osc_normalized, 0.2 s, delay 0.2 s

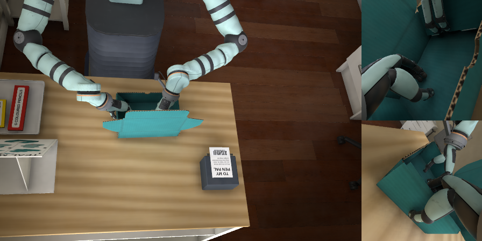R 515 -18 33, 14 8 -99, -3 100 7, 33, tips 13 18 104, 18 62 105, 4 65 104. L 513 123 15, 2 -1 -100, -90 43 -3, 25, tips 13 -21 104, 18 -58 105, 3 -58 105. Base. Camera 1066 -64 1221, -40 21 -89, 7 98 19

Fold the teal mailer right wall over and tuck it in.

[0.000, -0.014, -0.007, 0.019, 0.008, 0.001, 0.76, 0.000, 0.023, -0.002, 0.000, -0.026, -0.005, 0.000, -0.021, 0.001, 0.000, 0.000, 0.000, 0.000, 0.000, 0.000, 0.34, 0.000, 0.000, 0.000, 0.000, 0.000, 0.000, 0.000, 0.000, 0.000, 0.000, 0.000, 0.000]
